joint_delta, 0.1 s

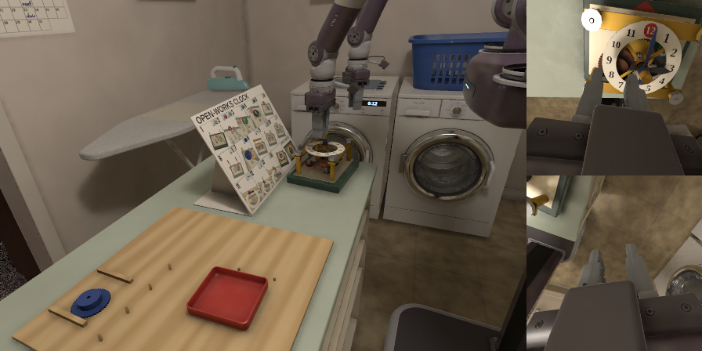R joints 13 39 22 94 0 25 -50, 453 -279 183, 0 0 -100, 59 -81 0, 29. L joints -26 54 16 73 0 36 20, 494 -25 162, 1 0 -100, -12 -99 0, 28. Torso joints 847. Base. Camera 207 851 478, 44 -78 -44, -89 -46 -6

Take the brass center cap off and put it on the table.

L479511492483501513445500
